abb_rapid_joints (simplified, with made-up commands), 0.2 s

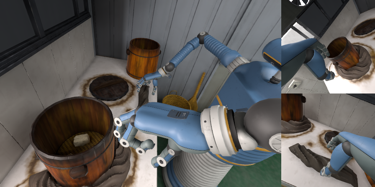R joints 111 69 37 115 -154 -26 94, 644 -384 120, 11 24 -96, 99 1 12, 120, tips 26 2 198, 42 148 200, 11 148 200, -19 65 107. L joints 171 54 20 103 -60 -40 -7, 681 449 588, 26 9 -96, -86 48 -19, 90, tips 26 -17 198, 41 -132 199, 11 -133 200, -18 -65 107. Torso joints 342. Camera 715 664 981, -2 -76 -65, -99 -9 13
T_ROB_R: MoveAbsJ [111.4,68.6,36.9,115.5,-153.6,-25.6,93.9], v10, fine, tool0;
T_ROB_R: g_MoveTo 120.3;
T_ROB_R: Set_thumb [26.0,1.6,198.3];
T_ROB_R: Set_index [41.6,147.7,200.1];
T_ROB_R: Set_middle [11.0,147.9,199.8];
T_ROB_R: Set_ring [-18.6,64.8,106.5];
T_ROB_L: MoveAbsJ [170.7,54.1,20.1,102.8,-60.3,-40.5,-7.0], v10, fine, tool0;
T_ROB_L: g_MoveTo 89.9;
T_ROB_L: Set_thumb [26.1,-16.8,197.8];
T_ROB_L: Set_index [41.4,-132.1,199.3];
T_ROB_L: Set_middle [10.9,-133.0,199.5];
T_ROB_L: Set_ring [-18.4,-64.7,106.6];
Set_torso [342.4];

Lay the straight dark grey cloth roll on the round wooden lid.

T_ROB_R: MoveAbsJ [111.4,68.6,37.0,115.5,-153.7,-25.7,93.9], v10, fine, tool0;
T_ROB_R: Set_thumb [26.1,1.7,198.4];
T_ROB_R: Set_index [41.5,147.9,200.0];
T_ROB_R: Set_middle [10.9,148.1,199.8];
T_ROB_R: Set_ring [-18.7,64.8,106.7];
T_ROB_L: Set_thumb [26.2,-16.9,197.8];
T_ROB_L: Set_index [41.4,-132.3,199.3];
T_ROB_L: Set_middle [10.8,-133.2,199.6];
T_ROB_L: Set_ring [-18.4,-64.7,106.8];
